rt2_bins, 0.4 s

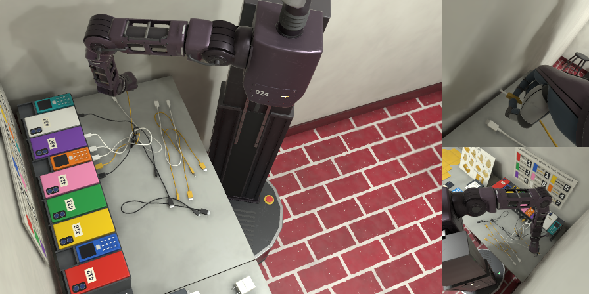R -111 -479 78, -27 -29 -92, -76 65 2, 0, tips 16 30 90, 16 46 91, 6 38 52, -9 36 47, -18 35 43. Base. Camera 948 -175 1450, -53 4 -84, -11 99 12

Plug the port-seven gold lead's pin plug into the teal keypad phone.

0 126 109 132 130 127 183 255 128 128 128 128 128 128 128 128 128 128 128 128 128 128 128 128 128 128
